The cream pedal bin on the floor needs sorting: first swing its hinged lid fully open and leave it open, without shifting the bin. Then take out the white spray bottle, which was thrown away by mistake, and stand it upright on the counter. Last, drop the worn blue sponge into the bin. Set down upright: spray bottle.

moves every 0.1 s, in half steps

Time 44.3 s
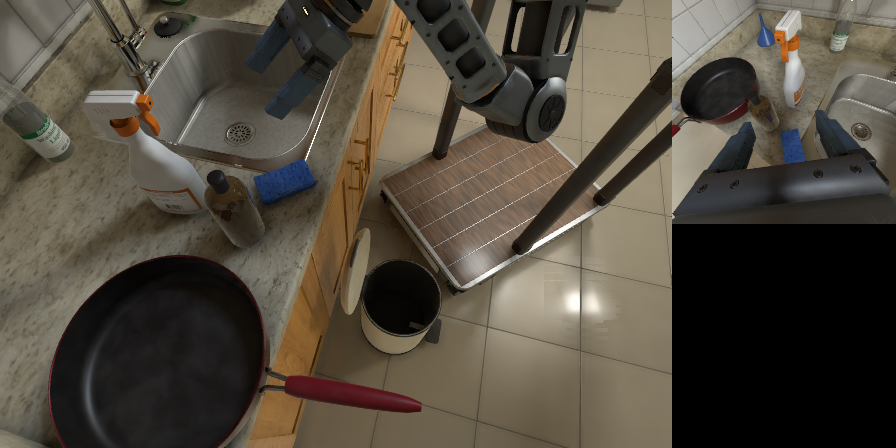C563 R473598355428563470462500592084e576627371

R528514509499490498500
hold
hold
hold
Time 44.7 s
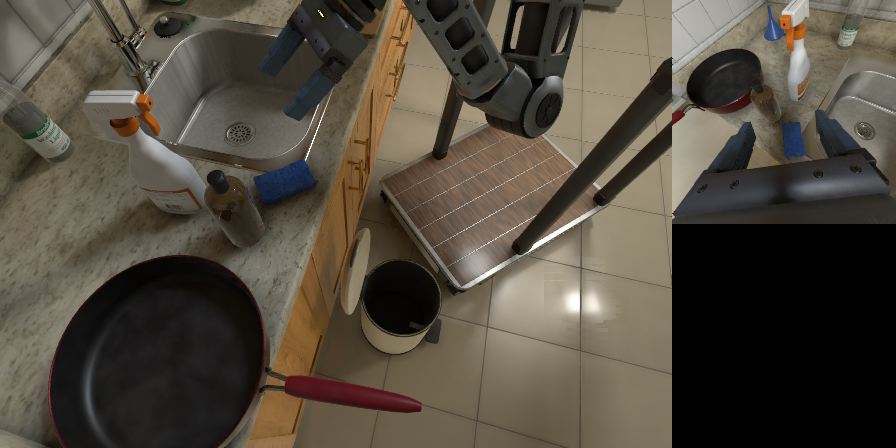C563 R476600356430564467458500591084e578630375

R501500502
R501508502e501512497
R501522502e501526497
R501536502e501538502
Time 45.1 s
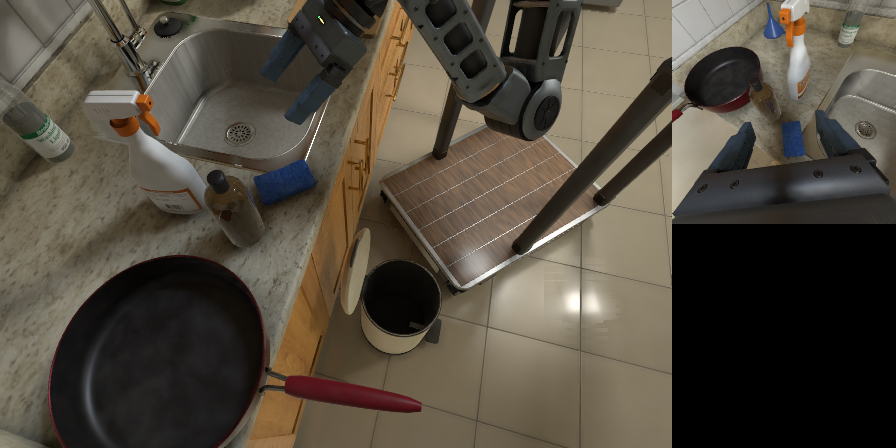C563 R476603356430564467458500591084e578633375

R503544501e502546510
R503544501e503546507
R502540504e503544505
R502534504e500538500
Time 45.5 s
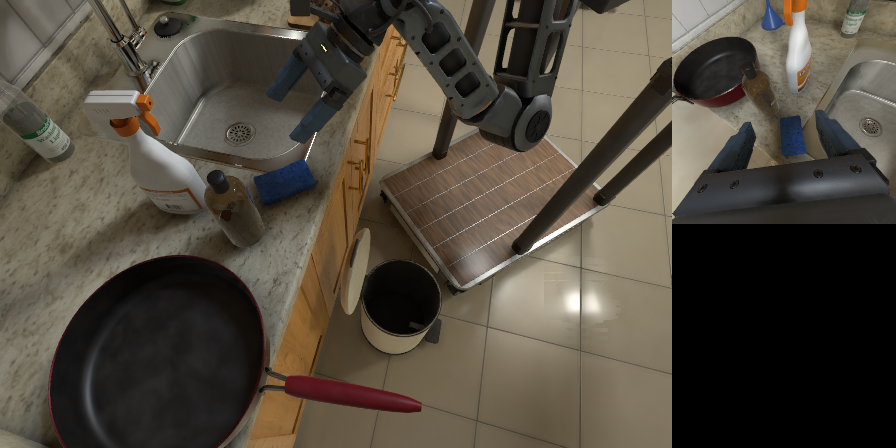C563 R477612356430564467458500591084e578642377

R501534502e500538500
R501532502e499538498
R501534502e499538498
R501534502e501538497
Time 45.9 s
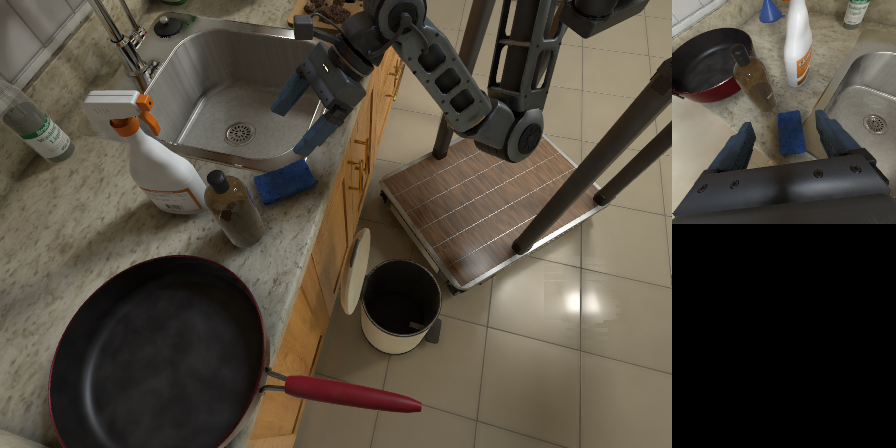C563 R476621356430564467458500591084e578651377

R501534502e501538497
R501536502e500540500
R501534502e499540498
R501534502e499540498
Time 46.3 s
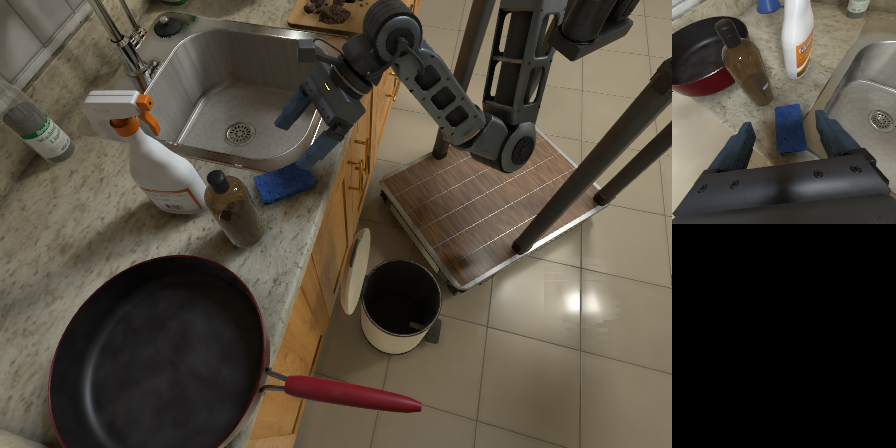C563 R476630356430564467458500591084e578659377

R503532503e500538496
R503524503e498532486
R501512502e497518488
Re498506496
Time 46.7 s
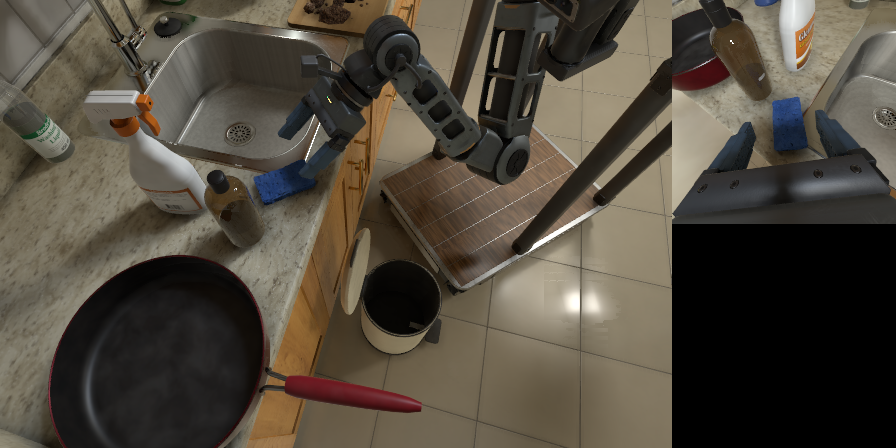C563 R477636356430564467458500591084e577666375

R501496502
hold
hold
R485514496
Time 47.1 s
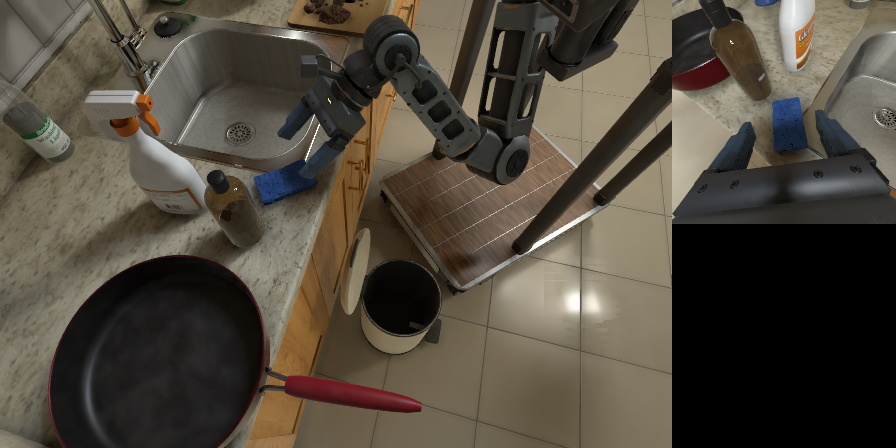C563 R476636356430564467458500591084e577666375

R472532491500502500500
R467538491500504500500
R470536492500504500500
R479532492
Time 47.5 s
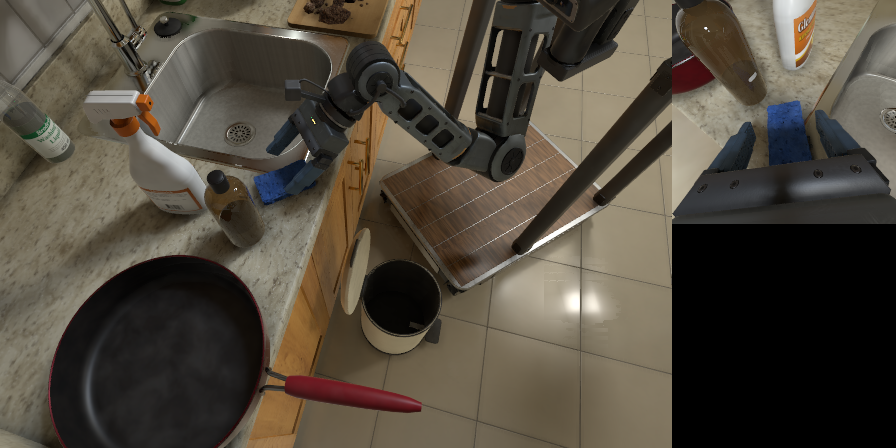C563 R469645353430564469460500592084e577668378

R488528497499502503500
R493526499
R496522500500500500500
R498512501
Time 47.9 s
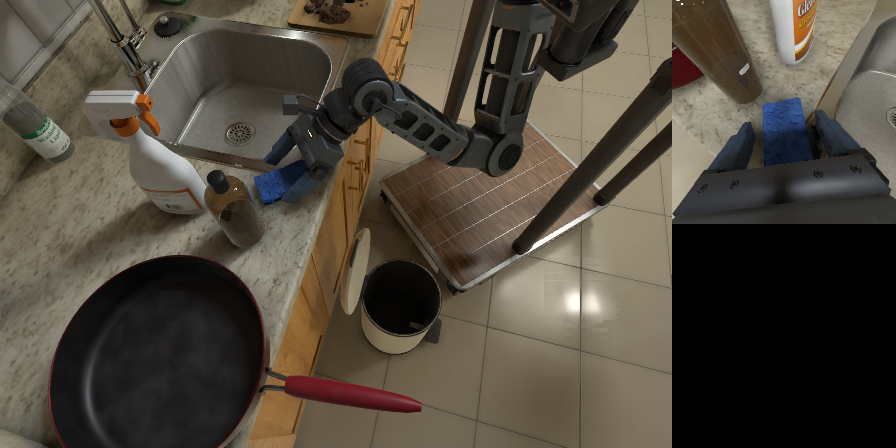C563 R467651353429564469460500592084e578670383

hold
hold
R501498502500500500460
R501498502500500500460
R501496502500500500460
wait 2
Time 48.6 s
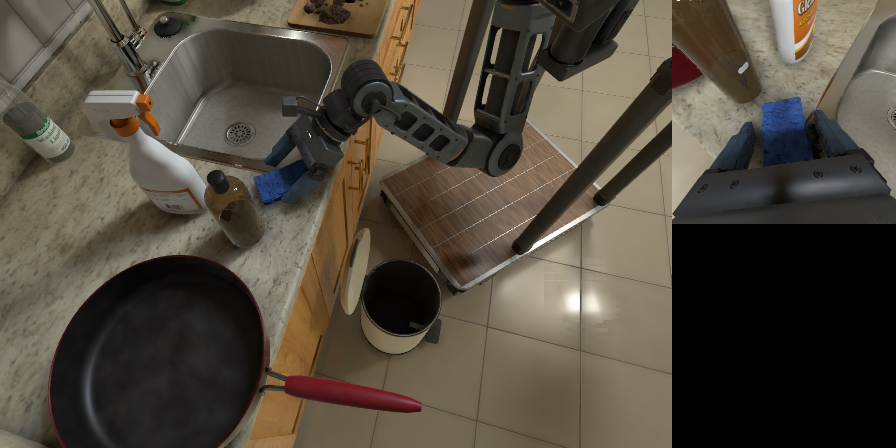C563 R467651353429564469460500592077e577671383

R501498502498500501465
hold
hold
R503496501
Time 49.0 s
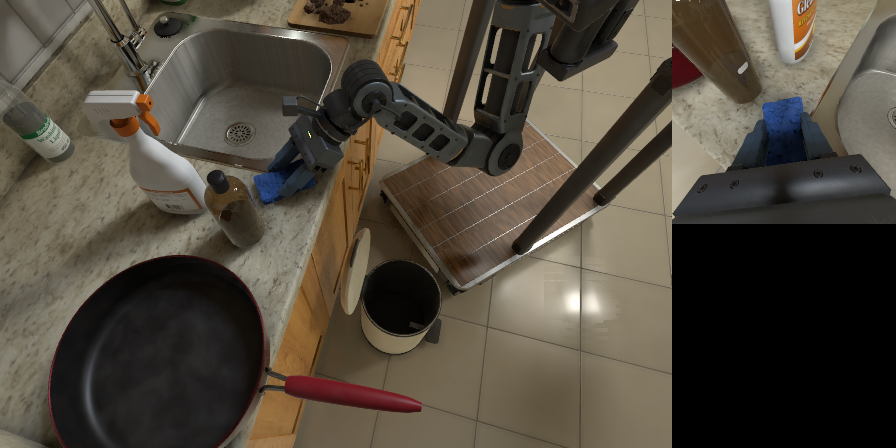C563 R467651353429563469460500592043e578671384

hold
hold
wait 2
R506472499
R513448499
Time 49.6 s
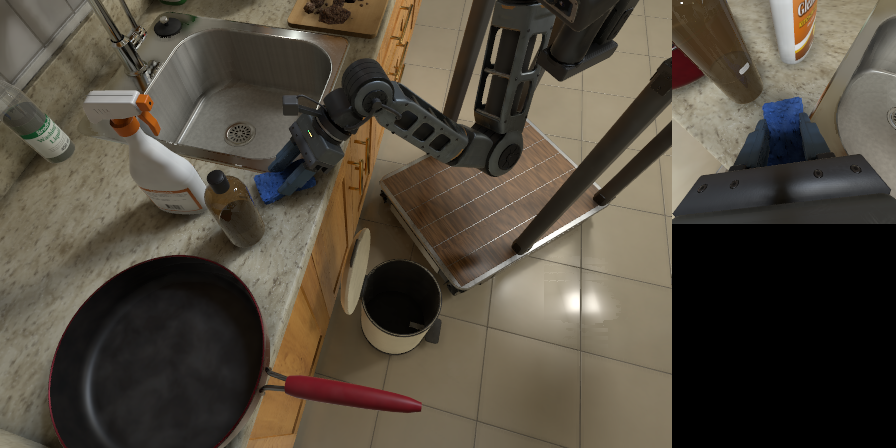C563 R467650353429563469460500592043e577670382

R514440498
R513444499
R509464500e498478466
hold
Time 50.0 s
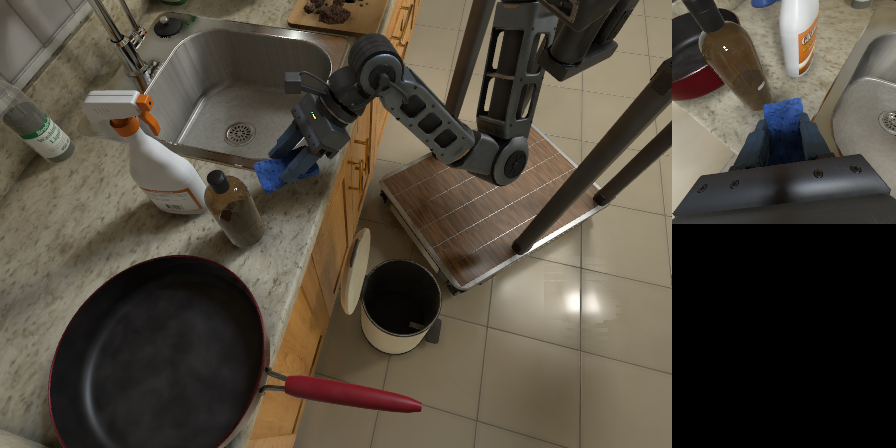C563 R470638352429563469460500592042e576664373

R501496502
hold
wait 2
R500498500
hold
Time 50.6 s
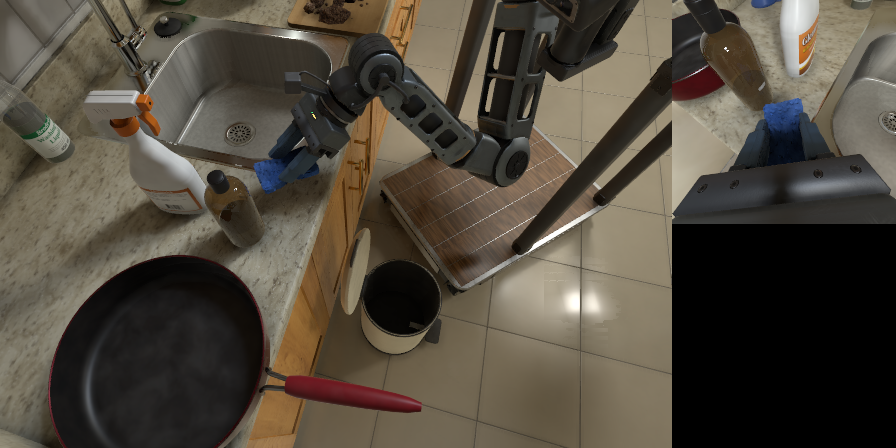C563 R470639352429563469460500592042e576664372

hold
R503496501
hold
hold
R534490493
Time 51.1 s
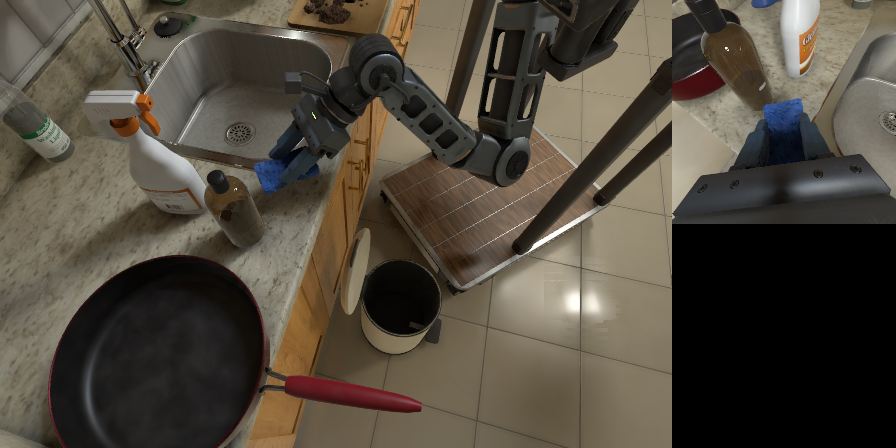C563 R471638351429563469460500592042e577664372

R570488479
R587498464
R589516455501502497500
R588530448
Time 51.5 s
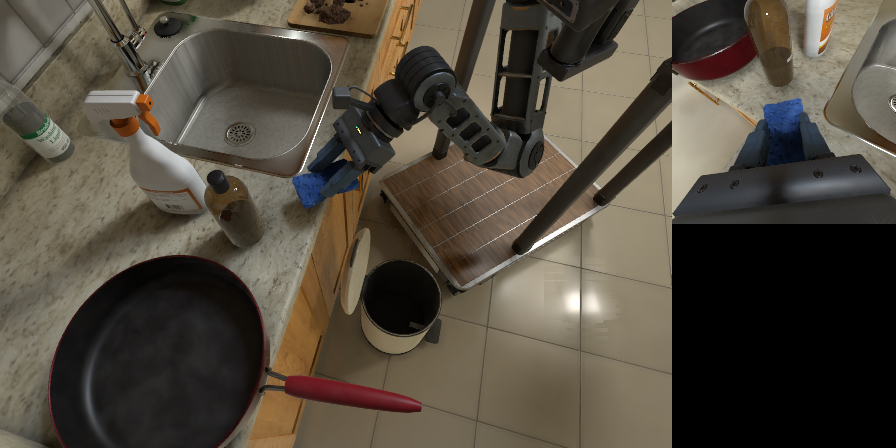C563 R490640342429564470461500592042e587668380

R582540444
R574554450
R567568458500500500500
R559582466500498500500e474536607
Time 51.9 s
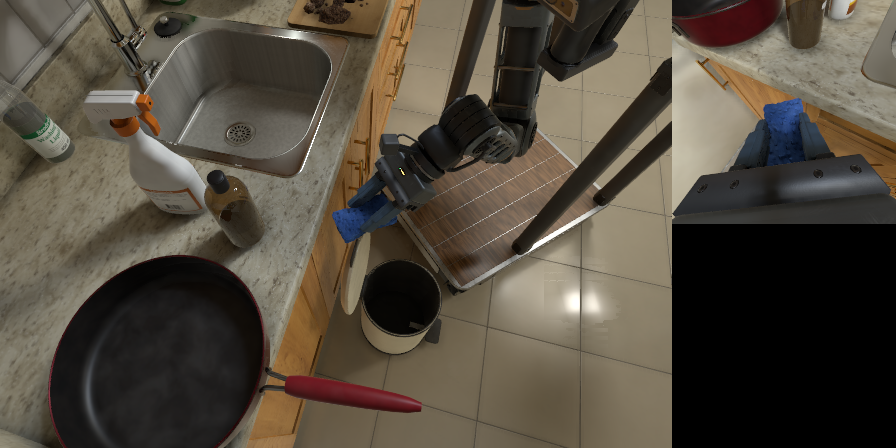C563 R504652333429564470461500592042e591676398

R549588473499496503500
R536586483
R528584494500496500500e380508604
R528590498499494498500
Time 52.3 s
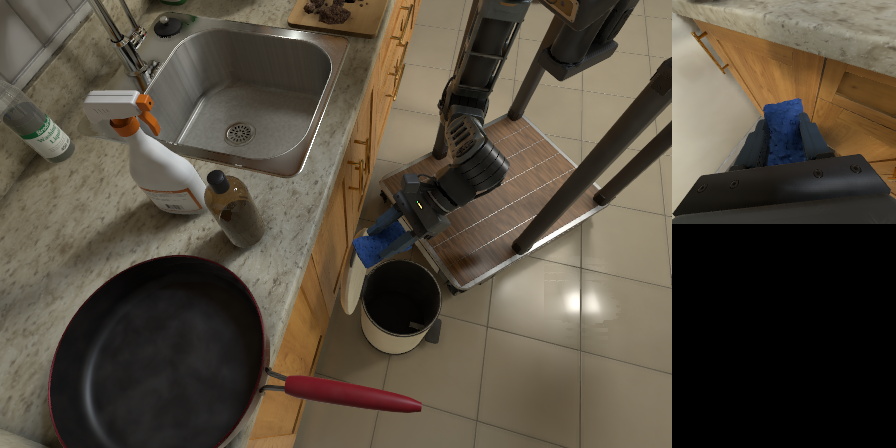C563 R514674328429562467458499591042e571681423

R527602505501494497500
R527606505501494497500e428486564
R523606507501494497500e445486552
R524606509500492496500e461488540
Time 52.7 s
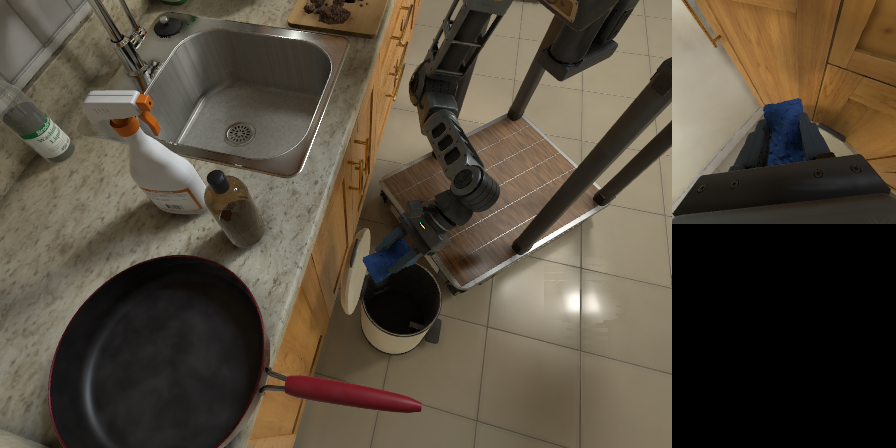C563 R518694329431563465454500589042e554678437

R524606509500492496500e475490531
R522604510501492497500e481492522
R522604510501492497500e487494515
R522604510501492497500e493496508
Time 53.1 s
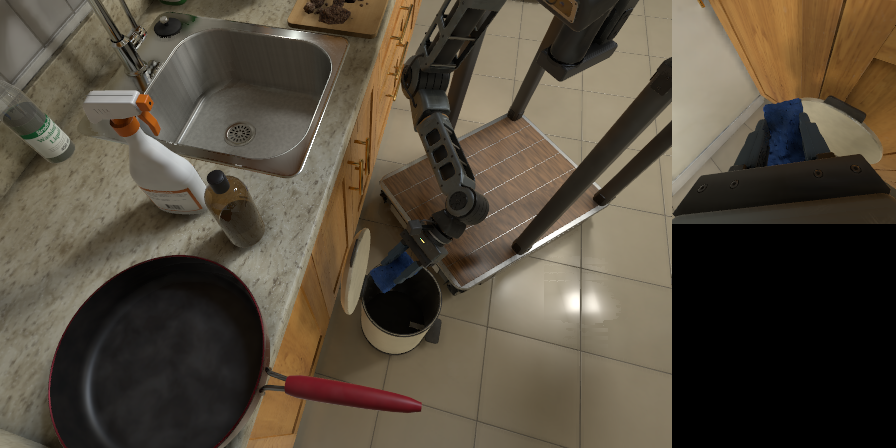C563 R524721331434564461449500586042e549676442

R520604510503492497500e498498501
R520604510503492497500e502502495
R520604510501492497500e508504490
R520604510501492497500e515506484
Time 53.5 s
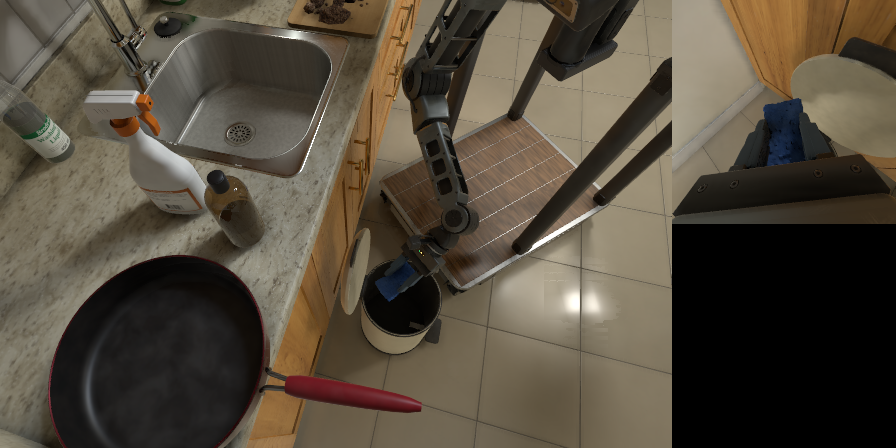C563 R528742332437566458445500583042e550676442

R520604510501492497500e519508480
R518604511501492497500e525510473
R519604509501492497500e533512467
R518602510502494499500e541514459
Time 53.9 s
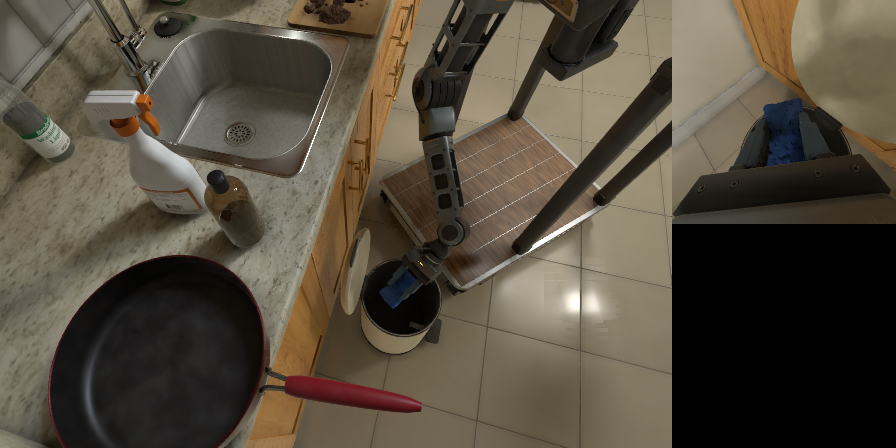C563 R532770335441567455439500580042e556678436

R518600510502494499500e551514452
R515586509501494497500e555510453
R514564507501494497500
R510538507
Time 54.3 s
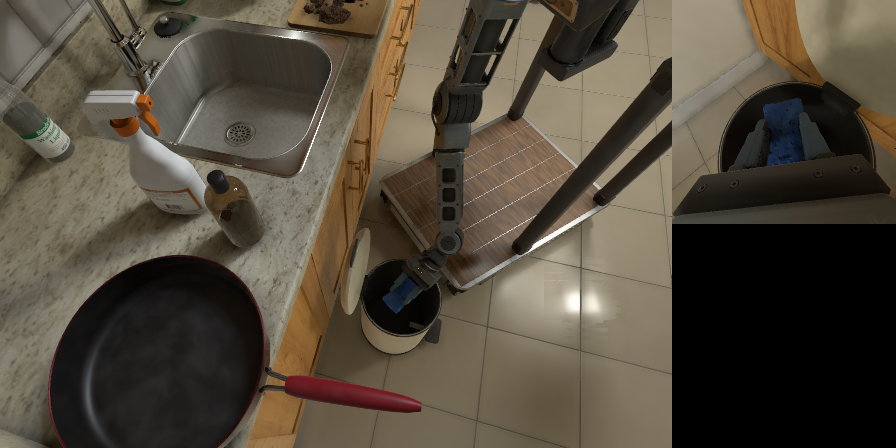C563 R536787336444568453436500577042e568681426

R504514505
hold
hold
R500496500500500500532
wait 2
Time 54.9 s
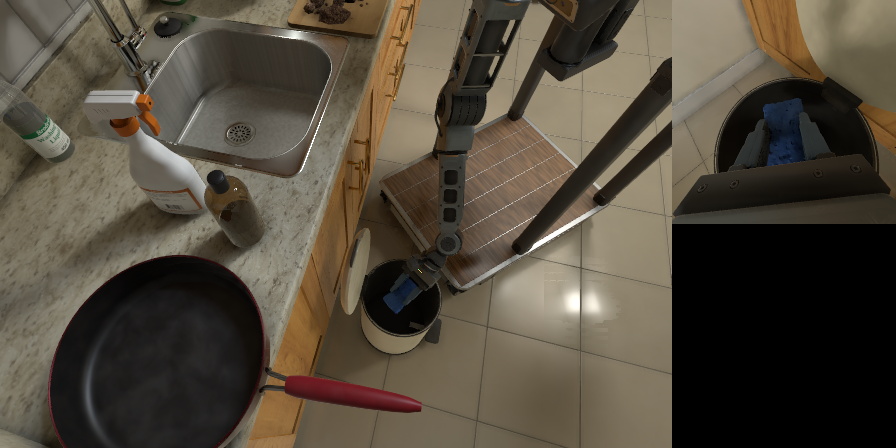C563 R536788336444568453436500577042e570681425

hold
hold
hold
hold
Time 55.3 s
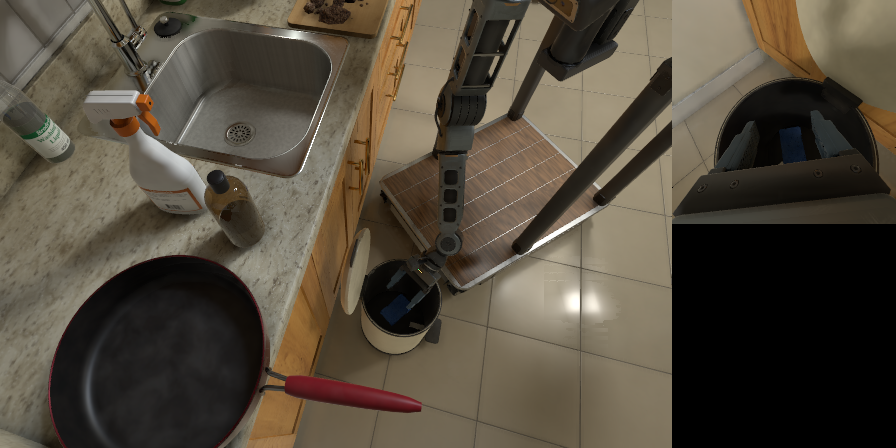C563 R536788336444568453436500577074e570681425

hold
R502490499500500500519
R505466497499500503500
R509440496497500503500
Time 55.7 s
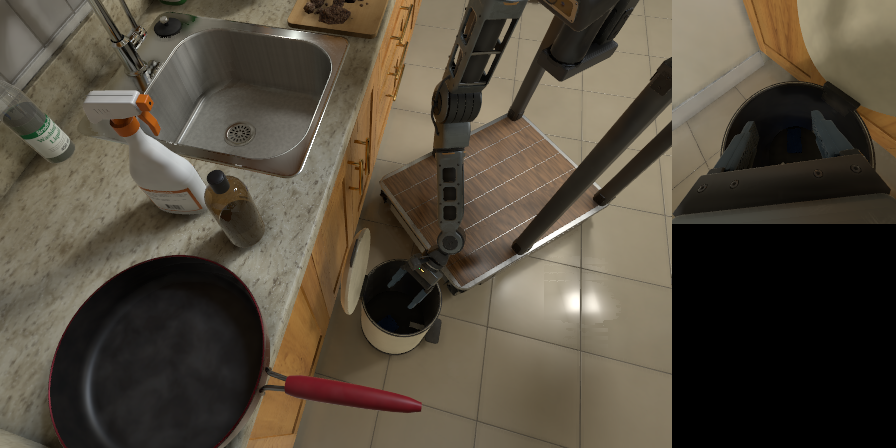C563 R536785336443568453436500577074e567681427

R514422496495502504500e443490544
R517414494495502504500e446488540
R517412494497500503500e459490534
R513418494497500503500e470492529
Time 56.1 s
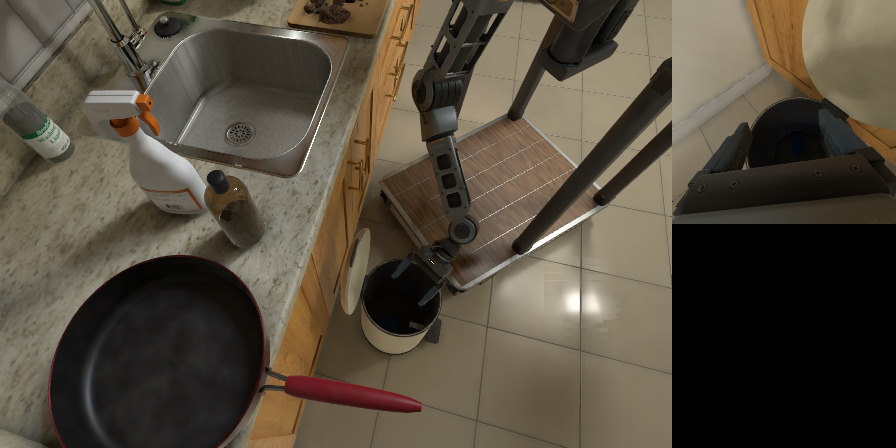C563 R540765335441565452437500577093e556678436

R511436495497500503500e480494518
R505456497497500503500e489496509
R501474497e495498504
R499490498
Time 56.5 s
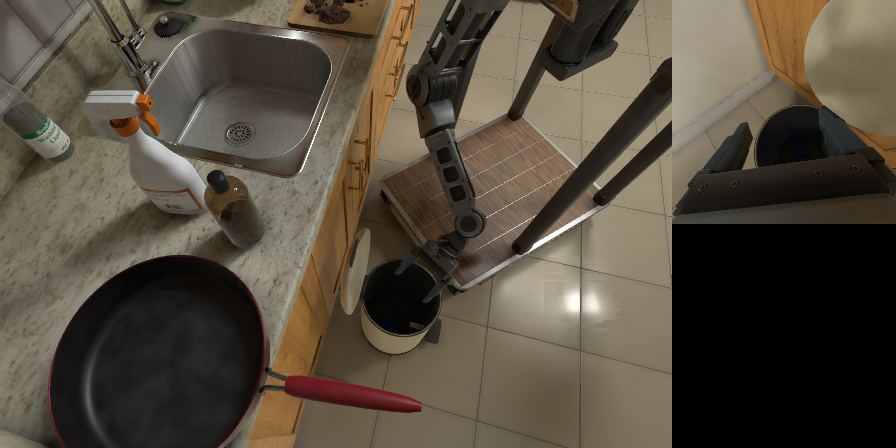C563 R541758334440563451436500577093e552677439

hold
hold
hold
hold
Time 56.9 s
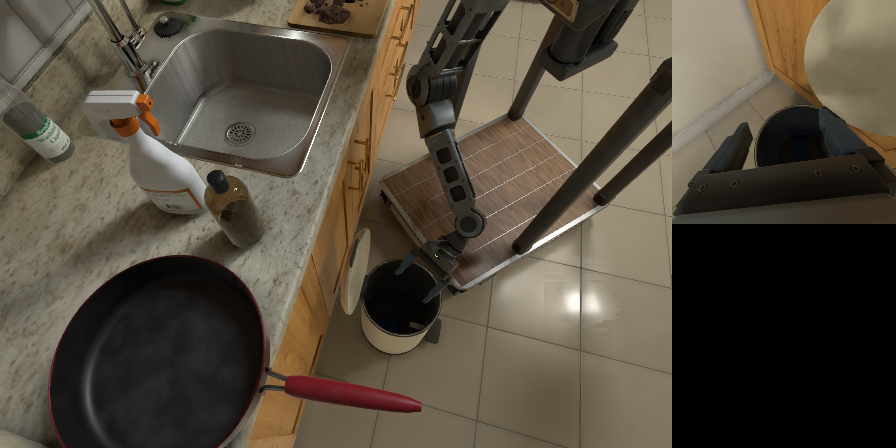C563 R541758334440563451436500577093e553677439

hold
hold
hold
hold
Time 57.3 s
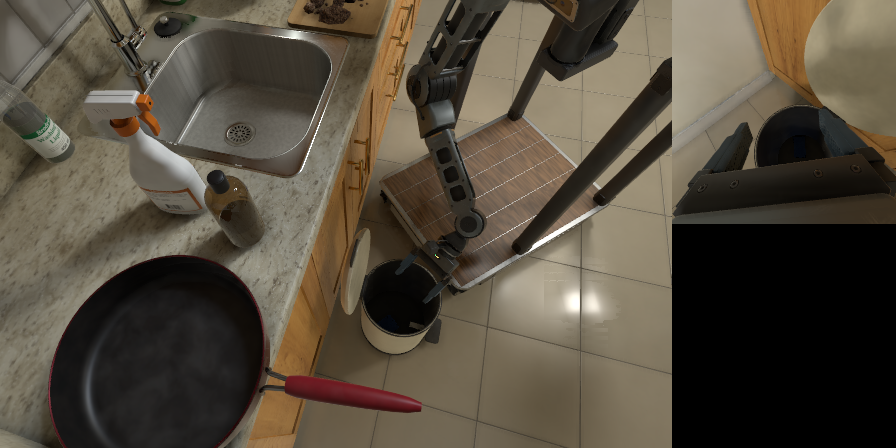C563 R541758334440563451436500577093e553677439

done
